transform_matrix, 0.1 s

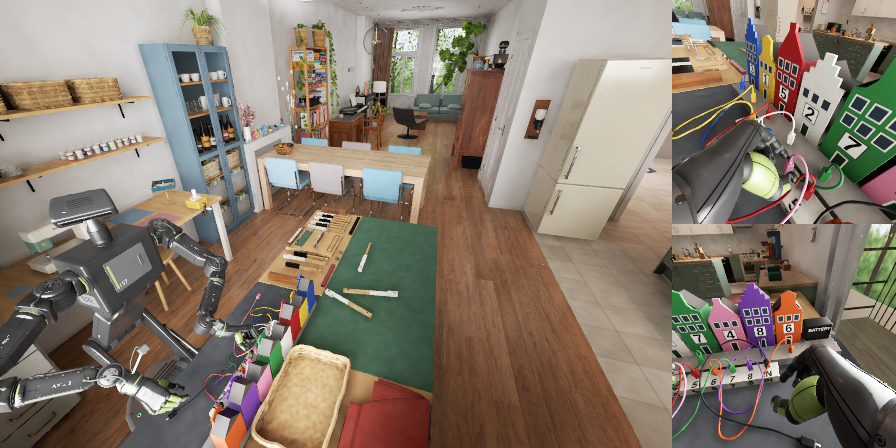R 522 -255 114, 27 55 -79, 90 -44 1, 11, tips 15 28 124, 15 65 125, 6 44 74, -10 40 66, -22 39 60. L 625 1 55, 63 -25 -74, -35 -94 2, 11, tips 15 -28 124, 15 -66 125, 6 -43 74, -10 -41 65, -22 -40 59. Base. Camera 1191 -595 1077, -27 82 -51, 95 31 -2
right matrix: 0.340 0.900 0.274 0.522 0.712 -0.437 0.550 -0.255 0.614 0.008 -0.789 0.114; gripper: 0.011; thumb: 0.015 0.028 0.124; index: 0.015 0.065 0.125; middle: 0.006 0.044 0.074; ring: -0.010 0.040 0.066; little: -0.022 0.039 0.060
left matrix: 0.697 -0.349 0.627 0.625 -0.243 -0.937 -0.251 0.001 0.675 0.023 -0.737 0.055; gripper: 0.011; thumb: 0.015 -0.028 0.124; index: 0.015 -0.066 0.125; middle: 0.006 -0.043 0.074; ring: -0.010 -0.041 0.065; little: -0.022 -0.040 0.059
base: 0.000 0.000 0.000

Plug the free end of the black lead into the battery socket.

right matrix: 0.340 0.900 0.274 0.522 0.712 -0.436 0.550 -0.255 0.614 0.008 -0.789 0.116; middle: 0.007 0.044 0.074; little: -0.021 0.039 0.060
left matrix: 0.697 -0.348 0.627 0.612 -0.243 -0.937 -0.251 0.006 0.675 0.022 -0.737 0.071; ring: -0.010 -0.040 0.066; little: -0.021 -0.039 0.059
